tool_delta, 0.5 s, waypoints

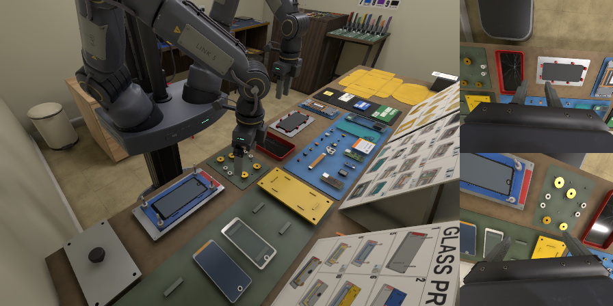R 50 409 454, -1 100 1, 38 0 92, 108. L 201 361 764, 0 100 0, 72 0 69, 35. Base. Camera 533, 1 65 76, 100 -1 0

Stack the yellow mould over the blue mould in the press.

R380524512501499540502 L500500499500500499500
